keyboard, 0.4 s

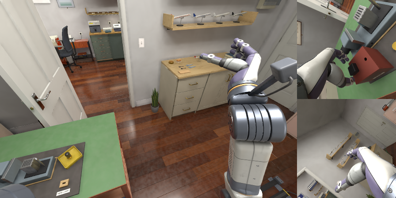R 210 114 363, -42 -17 89, 90 -20 38, 96, tips 15 -12 123, 21 106 124, 4 106 125, -13 107 122, -28 104 102. L -734 642 118, -44 89 -13, 29 0 -96, 53, tips 15 -13 125, 24 -81 126, 7 -81 125, -10 -40 66, -21 -39 59. Base. Camera 778, 0 63 77, 100 0 0

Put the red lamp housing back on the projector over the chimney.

L> f18 x9 thumb 0 -4 0 index 0 4 1 middle 0 4 0 ring 0 0 1
